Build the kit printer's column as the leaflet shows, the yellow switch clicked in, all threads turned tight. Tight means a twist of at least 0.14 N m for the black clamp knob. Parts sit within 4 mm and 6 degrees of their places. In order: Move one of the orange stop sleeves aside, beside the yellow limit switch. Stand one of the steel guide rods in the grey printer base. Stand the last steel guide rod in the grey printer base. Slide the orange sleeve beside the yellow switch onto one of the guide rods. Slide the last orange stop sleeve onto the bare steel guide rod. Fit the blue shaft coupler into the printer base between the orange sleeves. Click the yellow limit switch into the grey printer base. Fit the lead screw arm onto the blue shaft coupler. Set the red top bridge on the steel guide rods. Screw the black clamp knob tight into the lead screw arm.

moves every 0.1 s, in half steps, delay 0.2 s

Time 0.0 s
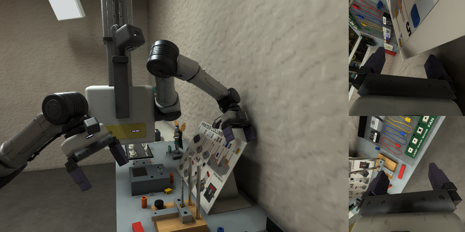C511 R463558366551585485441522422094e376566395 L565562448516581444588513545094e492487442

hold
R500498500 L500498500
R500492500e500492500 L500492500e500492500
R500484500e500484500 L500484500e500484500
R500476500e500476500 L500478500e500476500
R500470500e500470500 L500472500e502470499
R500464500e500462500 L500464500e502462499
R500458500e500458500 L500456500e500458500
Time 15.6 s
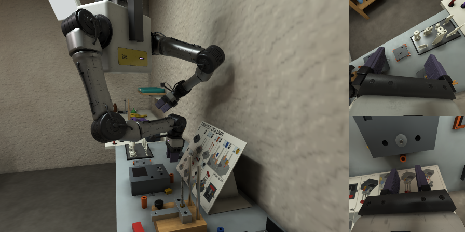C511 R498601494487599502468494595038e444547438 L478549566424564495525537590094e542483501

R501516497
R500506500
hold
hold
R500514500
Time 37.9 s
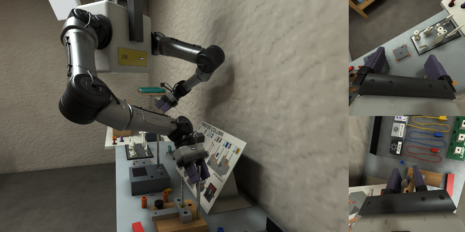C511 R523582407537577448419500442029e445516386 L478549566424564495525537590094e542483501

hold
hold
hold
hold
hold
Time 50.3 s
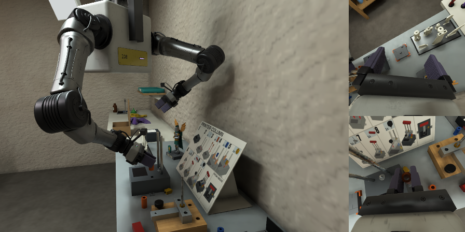C511 R478588463584554504505500400019e428525390 L478549566424564495525537590094e542483501

R475424568499508498500e502536542
R490426574500508500500e511544555
R505430575500506500500e523548566
R525436576499506498500e535546577
R538442571499508498500e544540582
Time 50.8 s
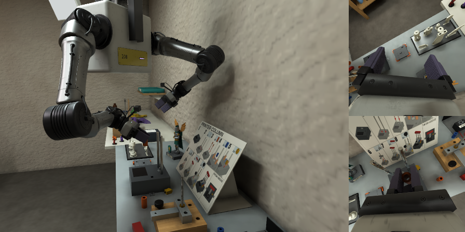C511 R472568480584554498498500400019e427533398 L478549566424564495525537590094e542483501

R545458561500506500500e545530573
R543476549502504499500
R533494529
R521506516500500500500
R511506507
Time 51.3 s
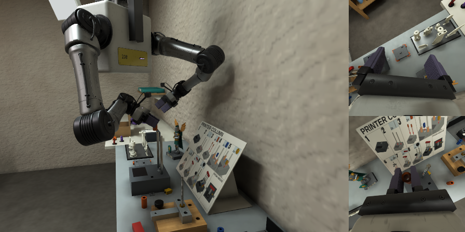C511 R482556497584553494492500400019e438542418 L478549566424564495525537590094e542483501

hold
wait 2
R499502498
R500504500
R498506501
R498508501
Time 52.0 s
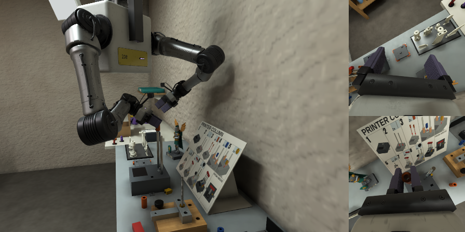C511 R484557498584553494493500400019e440543420 L478549566424564495525537590094e542483501

R500508500
R500508500
R500508500
R500508500
R500506500
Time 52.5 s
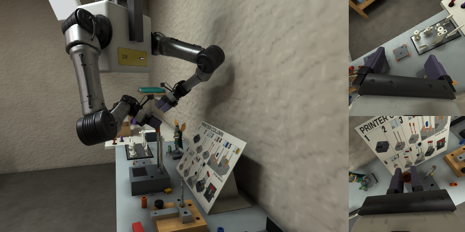C511 R484559498584553494493500400019e439543420 L478549566424564495525537590094e542483501

R500504500
hold
R500502500
hold
hold
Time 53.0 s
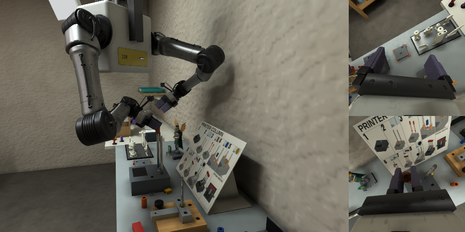C511 R484561498584553494493500400019e439543420 L478549566424564495525537590094e542483501

hold
R500520500
R500542500
R500566500
R500582500e493502505
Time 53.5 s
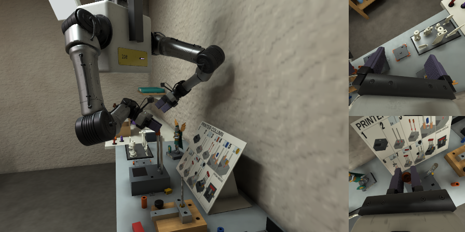C511 R484564498584553494493500400019e438543420 L478549566424564495525537590094e542483501

R500590500e494504508
R500592500e492506513
R498592501e491510518
R498588501e495510521
R500574500
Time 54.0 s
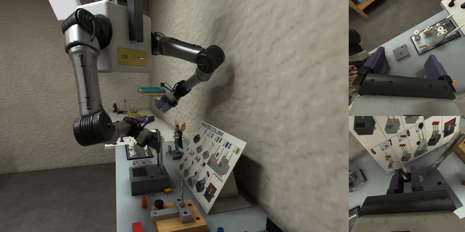C511 R484587498585553494493500400019e436544421 L478549566424564495525537590094e542483501

R499556498
R500538500
R498524501500500500512
hold
hold
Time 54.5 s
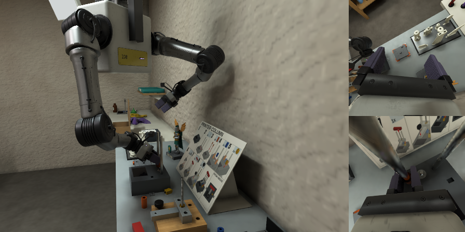C511 R484603498585553494493500400019e435546426 L478549566424564495525537590094e542483501

hold
hold
hold
hold
hold
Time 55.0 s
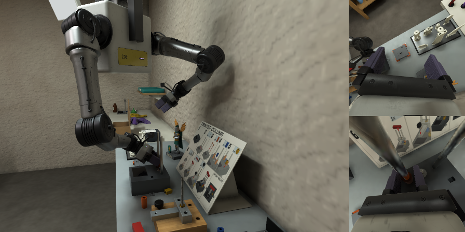C511 R484604498585553494493500400031e434546427 L478549566424564495525537590094e542483501

R475492500
R448484501500500500508
R433476490
R435470472e468490463
R443468440500504500500e466480440
R449472416500506500500e463470424
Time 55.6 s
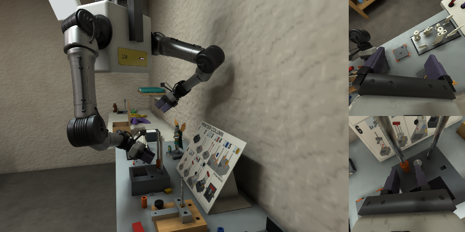C511 R473600497584553494493500400039e429546424 L478549567424564495525537590094e542483501

R460482399500508500500e461462420
R471494394500510500500e465458423
R481510392500512500500e472458432
R488524394499512498500e476460443
R498540397499510498500e482466455
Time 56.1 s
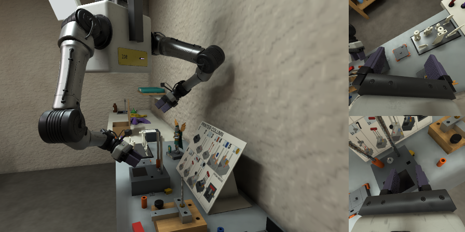C511 R461595472584554488486500401039e419538405 L478549566424564494525537590094e542483502

R506552402500510500500e491474469
R516558418500510500500e501488485
R522560435500508500500e508500499
R522548460500506500500e513506506
R517530481
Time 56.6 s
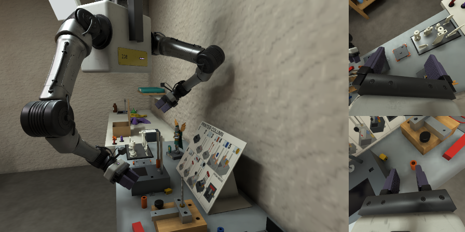C511 R463608447583553480476500403039e416530395 L478549566424564495525537590094e542483501

R509516495
hold
R500500500
hold
R503502501
R510512499498502501500
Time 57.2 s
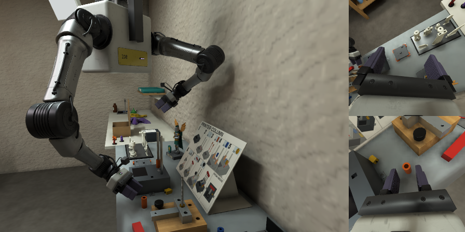C511 R466614442582553479475500403039e418531396 L478549566424564495525537590094e542483501

R520526497
R530534496501502502500
R532536493501502502500
R523528494
R511518496
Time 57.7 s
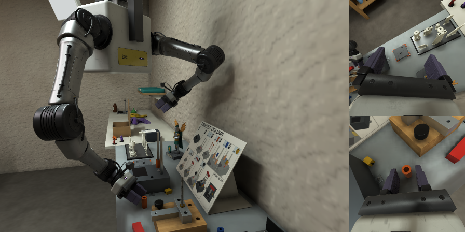C511 R471620442581553477473500404039e420533399 L478549566424564495525537590094e542483501

R506508498
hold
hold
R498500501500500500460
hold
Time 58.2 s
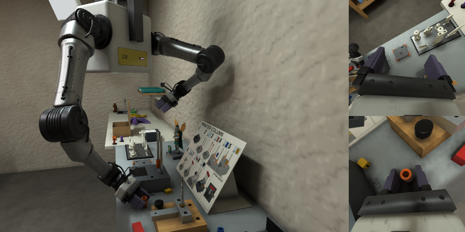C511 R473623441581554477473500404039e423535401 L478549566424564495525537590094e542483501

R500500500
hold
hold
hold
hold
hold
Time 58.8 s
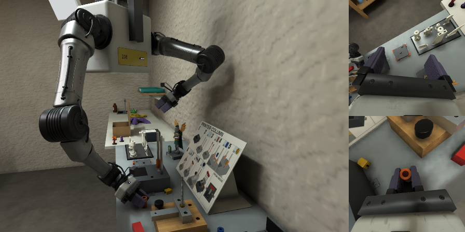C511 R473623441581554477473500404020e423535401 L478549566424564495525537590094e542483501

R500478500
R500454500
R502430506500492500500e497466456
R506412517499480498500e503456448
R511404526499470498500e506450445
R514406533500464500500
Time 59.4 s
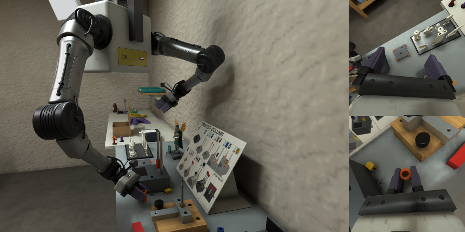C511 R473614442582554479475500403020e422531396 L478549567424564495525537590094e542483501

R516408541500462500500
R518408547502460499500
R518410551502460499500
R519414553500460500500e512462473
R520418557500462500500
